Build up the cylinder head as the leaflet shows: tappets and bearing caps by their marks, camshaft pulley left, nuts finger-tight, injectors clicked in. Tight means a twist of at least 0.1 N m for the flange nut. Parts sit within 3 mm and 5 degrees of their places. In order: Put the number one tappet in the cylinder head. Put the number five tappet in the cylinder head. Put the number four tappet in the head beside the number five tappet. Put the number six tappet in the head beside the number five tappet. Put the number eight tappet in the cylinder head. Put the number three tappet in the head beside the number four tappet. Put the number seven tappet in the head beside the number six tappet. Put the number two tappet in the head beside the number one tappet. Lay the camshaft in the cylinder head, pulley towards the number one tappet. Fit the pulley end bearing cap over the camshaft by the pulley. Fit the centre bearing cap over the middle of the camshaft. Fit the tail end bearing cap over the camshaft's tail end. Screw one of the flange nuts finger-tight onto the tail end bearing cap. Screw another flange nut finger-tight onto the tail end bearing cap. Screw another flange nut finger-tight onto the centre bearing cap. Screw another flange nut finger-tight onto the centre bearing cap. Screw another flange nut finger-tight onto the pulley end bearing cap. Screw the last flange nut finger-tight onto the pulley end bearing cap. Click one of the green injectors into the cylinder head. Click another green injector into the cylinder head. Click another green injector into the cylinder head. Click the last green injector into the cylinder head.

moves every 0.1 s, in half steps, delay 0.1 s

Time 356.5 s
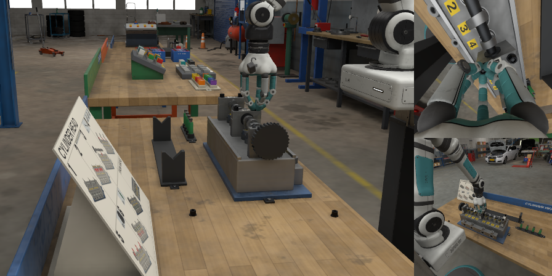C515 R539570597500600500475500597008t500487647i512497646m506510646r493510646l488497646e608433604

R502498499498608501500
R502498499498608501500
R502498499500608500500
R502498499500608500500
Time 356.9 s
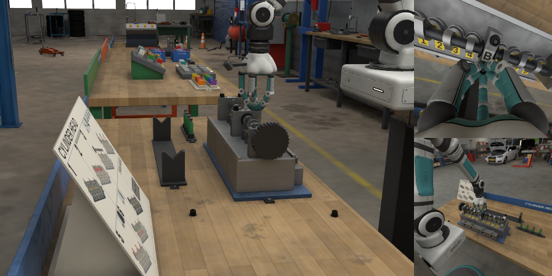C515 R539570596500600500553500585008t500487647i512497647m507510647r493510646l489497646e609433604

R502498499500606500500
R503498501500572500500
R503498501500530500500
Ri482501490r508485490
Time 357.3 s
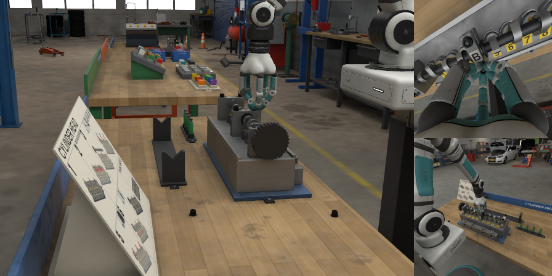C515 R539570596500600500595500531008t500487647i512497647m507510647r494509646l489497646e609433604

hold
Rt500513493i484502492m492488492r506487492l517502490
R501498502500502500500t500506497i493500497m497495497r503495497l507501496
R501498502500504500500t500500499i500500499m500501500r500501500l500501500
R502498499500500500500t500499500i501500500l499500500
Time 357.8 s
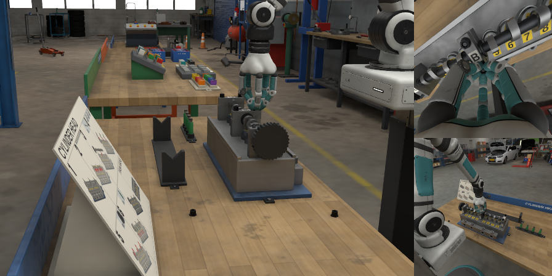C515 R539569596500600500596500528009t500487647i512497647m507510647r493510646l489496646e609433604

R502498499500490500500m501500500r500500499
R501496502500464500500t500499499i500500499m500500499r499500499l499499499
R501494502500434500500t500498499i501499499m501501499r498501499l498499499
R501494502500412500500t500496499i504497499m503504499r497504500l496498500
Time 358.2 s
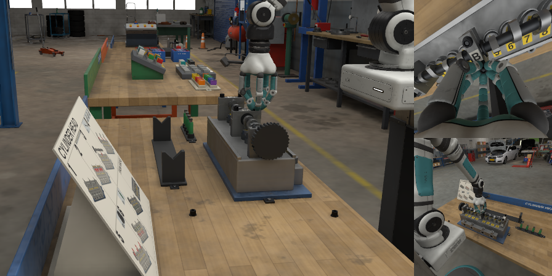C515 R539569596500600500592500538013t500485647i515497647m508512647r493511646l487496647e609433604

R503496501500400500500t500497500r497504500
R503498501500394500500i502498500m503503500r498503501
R503498501500392500500m501501500
R501498502500392500500
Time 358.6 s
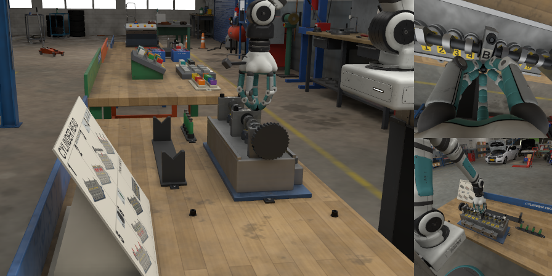C515 R539569596500600500545500589021t500482646i518495646m511515646r490514646l484495646e610432604

R501498502500392500500
R501498502500392500500
R501498504500392500500
R503498503500392500500
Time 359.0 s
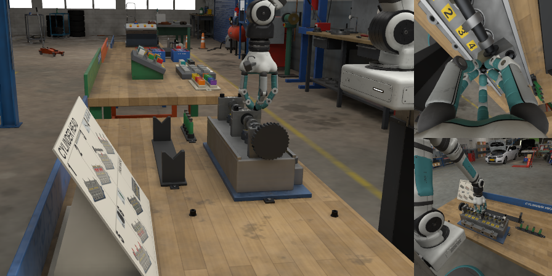C515 R539568596500600500467500594022t500482647i518494647m511516646r489515647l483495647e610432604

R503500501500392500500m500499500
R501500502500390500500
R501498502500390500500
R503498501500392500500
